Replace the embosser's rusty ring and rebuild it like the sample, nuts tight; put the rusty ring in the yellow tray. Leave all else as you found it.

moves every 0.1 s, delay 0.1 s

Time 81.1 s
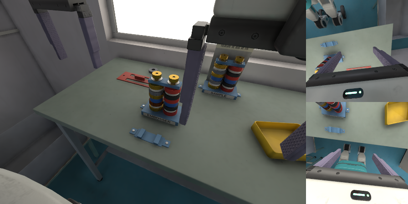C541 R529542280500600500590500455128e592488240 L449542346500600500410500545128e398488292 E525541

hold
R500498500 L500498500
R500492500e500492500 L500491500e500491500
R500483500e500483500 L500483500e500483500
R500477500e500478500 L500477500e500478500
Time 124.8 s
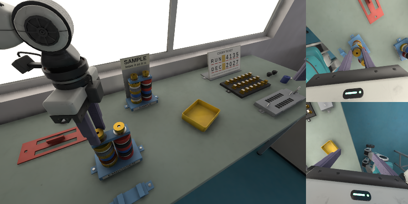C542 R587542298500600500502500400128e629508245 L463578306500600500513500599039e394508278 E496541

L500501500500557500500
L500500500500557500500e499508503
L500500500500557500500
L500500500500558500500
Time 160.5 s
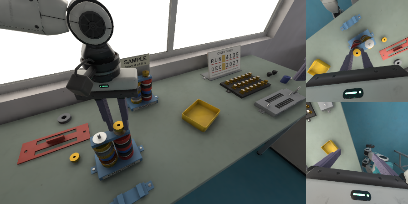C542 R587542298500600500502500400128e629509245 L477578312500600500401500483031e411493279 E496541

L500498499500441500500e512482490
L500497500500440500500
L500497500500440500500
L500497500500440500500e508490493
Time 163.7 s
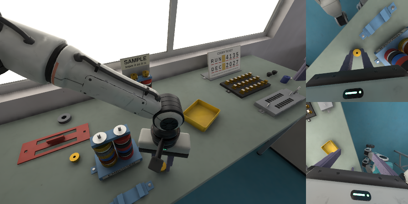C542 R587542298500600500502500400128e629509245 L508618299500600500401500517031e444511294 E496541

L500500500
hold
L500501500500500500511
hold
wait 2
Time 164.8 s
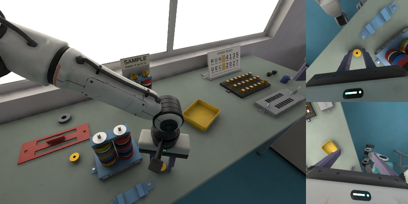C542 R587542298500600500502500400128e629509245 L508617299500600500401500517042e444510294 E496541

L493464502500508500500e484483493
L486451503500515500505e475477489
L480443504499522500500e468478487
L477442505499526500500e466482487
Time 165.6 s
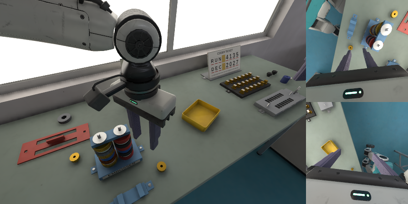C542 R587542298500600500502500400128e629509245 L494579303501600501424500564047e421498286 E496541

L448491511499525501500e458512487
L456500509500520501500e466513489
L473515506500513501500e479513495
L488527503500506501500e491512501
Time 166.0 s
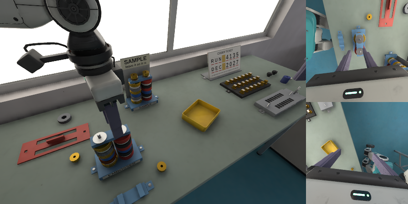C542 R587542298500600500502500400128e629509245 L472574308501600500454500589047e401503280 E496541

L496527501
L499519501
L500510500
L500504500500500500475
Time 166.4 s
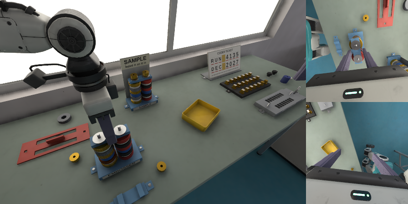C542 R587542298500600500502500400128e629508245 L470583309500600500457500590047e401506282 E496541

hold
hold
hold
hold
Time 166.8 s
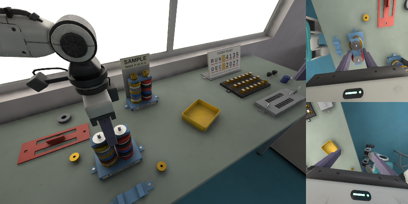C542 R587542298500600500502500400128e629508245 L470584309500600500457500590043e401507282 E496541

hold
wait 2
L500494500
L500488500
L501481500
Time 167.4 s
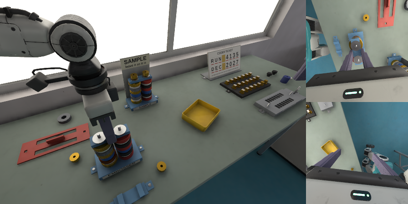C542 R587542298500600500502500400128e629508245 L470583309500600500457500590032e400507282 E496541

L501476499
L502476497
L504478493
L508486484e503489495
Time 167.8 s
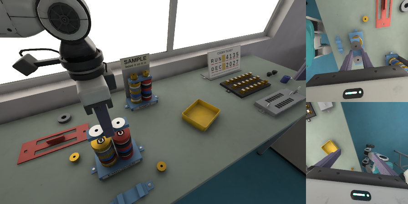C542 R587542298500600500502500400128e629508245 L470574308500600500457500590032e401504280 E496541

L513495474e505489496
L517502466e507490499
L520506462e509491501
L519514464e511495504
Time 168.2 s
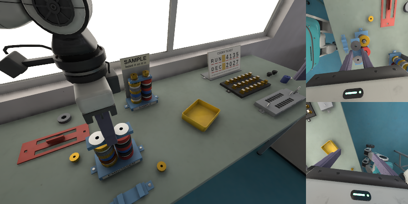C542 R587542298500600500502500400128e629508245 L475572298500600500457500590032e403499279 E496541

L516522469e512499506
L511532478e512505510
L507540486e511511513
L505545490e512515515
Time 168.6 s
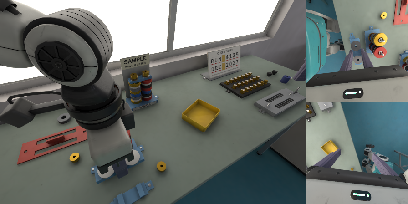C542 R587542298500600500502500400128e629508245 L482581285500600500457499590032e408498281 E496541

L504545491e513515515
L504544493
L503542494
L502536496
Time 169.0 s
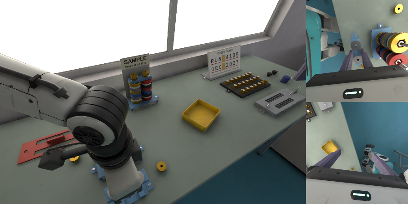C542 R587542298500600500502500400128e629508245 L483602281500600500457500590032e415505288 E496541

L501527498
L500518500
L500511500
L500505500
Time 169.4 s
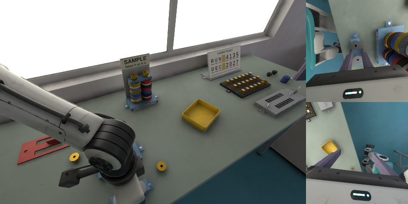C542 R587542298500600500502500400128e629508245 L484615279500600500457500590032e419513292 E496541

hold
hold
L500501500500500500514
hold
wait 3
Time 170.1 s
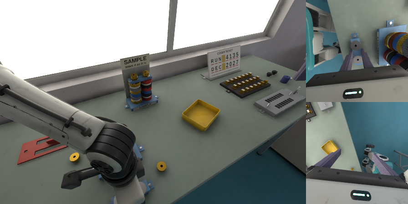C542 R587542298500600500502500400128e629508245 L484616279500600500457500590032e419513293 E496541

hold
L499495500
L499487500
L498475503500500500508e492483491
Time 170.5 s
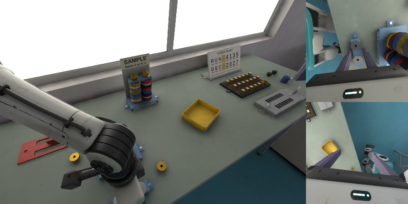C542 R587542298500600500502500400128e629508245 L484616279500600500457500590046e419513293 E496541

L495461506
L492450511500500500515
L488445515
L485445518500500500503
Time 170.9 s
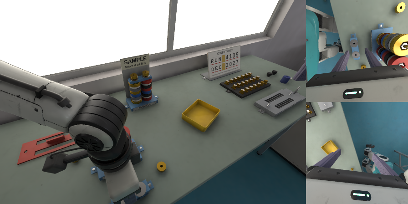C542 R587542298500600500502500400128e629509245 L482600282500600500457500590069e412505287 E496541

L483446520e478485477
L478454526e480490480
L471467534e480500485
L469483536e483506491
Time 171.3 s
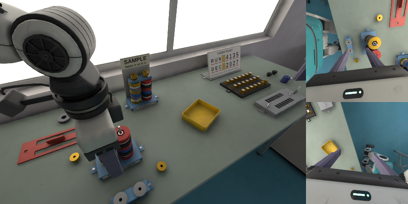C542 R587542298500600500502500400128e629509245 L475577292501600501457500590072e401499278 E496541

L473496531
L482513521500500501500
L491531511
L497544504
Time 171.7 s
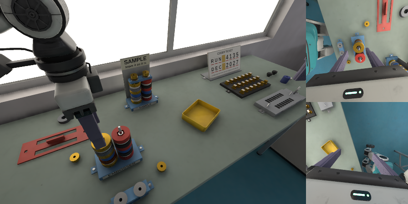C542 R587542298500600500502500400128e629509245 L464577305501600500457501590072e394505277 E496541

L500549501e501517510
L500543500e503514509
L500529500
L500515500
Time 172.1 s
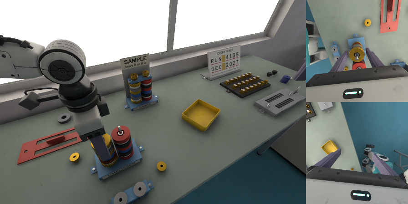C542 R587542298500600500502500400128e629508245 L463594306500600500457500590072e395511280 E496541

L500506500
L500501500500500500474
hold
hold
hold
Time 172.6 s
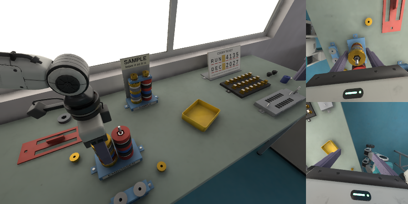C542 R587542298500600500502500400128e629508245 L463598306500600500457500590072e395513281 E496541

hold
L500500500
hold
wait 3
L500491500
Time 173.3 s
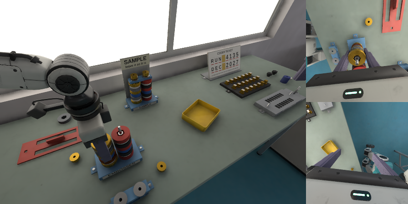C542 R587542298500600500502500400128e629508245 L463598306500600500457500590056e395513281 E496541

L500480500
L500460501
L501446501e500477488
L502443502e504476490
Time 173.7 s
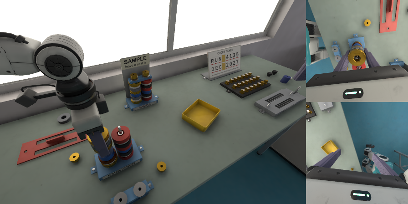C542 R587542298500600500502500400128e629508245 L463587306500600500457501590056e394510279 E496541

L506451506e509481496
L516471518e520488508
L526489531e531495519
L535500541e541501527
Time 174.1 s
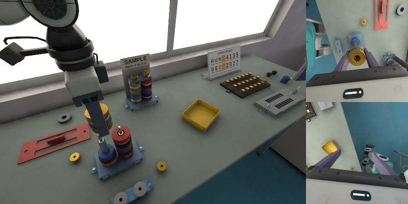C542 R587542298500600500502500400128e629508246 L468571311500600499457501590056e399502278 E496541

L539506545e546506528
L536518542e544513526
L531532536e538520522
L523546528e529525519
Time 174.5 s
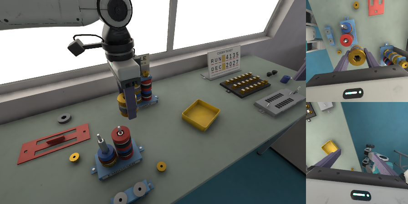C542 R587542298500600500502500400128e629508245 L484577328500600499457501590056e418505289 E496541

L517554521e522529516
L514557518e520531514
L513556516e520533512
L509550511e516529509
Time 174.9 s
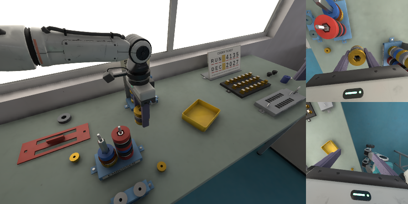C542 R587542298500600500502500400128e629508245 L492601337500600499457501590056e430518296 E496541

L504541505e508523505
L501526501e503515503
L500515500e500509501
L500505500e499503500
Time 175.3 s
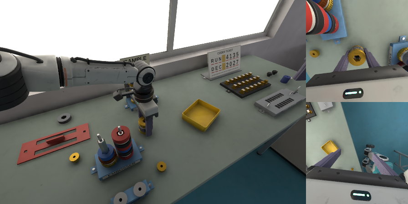C542 R587542298500600500502500400128e629508245 L494618340500600500457500590056e435528299 E496541

Le500499500
hold
hold
L499501499500500500515
hold
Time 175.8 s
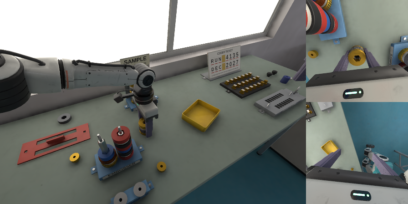C542 R587542298500600500502500400128e629509245 L494619340500600500457500590056e435529299 E496541

hold
hold
L500500500
hold
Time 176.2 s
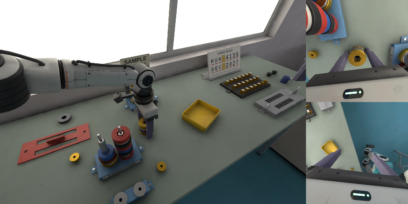C542 R587542298500600500502500400128e629509245 L494619340500600500457500590071e435529299 E496541

L500499500
L500491500
L500480500
L500463500
L499449498500500500496e495472494
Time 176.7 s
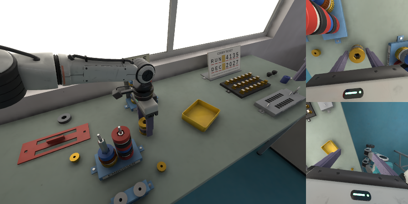C542 R587542298500600500502500400128e629509245 L494613340500600500457500590071e434527299 E496541

L493443491e488466491
L486443484500500500493e480466488
L481444478e475468485
L477448473e472471482
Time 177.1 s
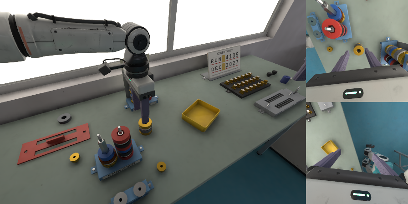C542 R587542298500600500502500400128e629509245 L489585334500600501457499590064e425510293 E496541

L471461466e464476479
L465475459e457483476
L461486454e454490473
L461494454e455496471
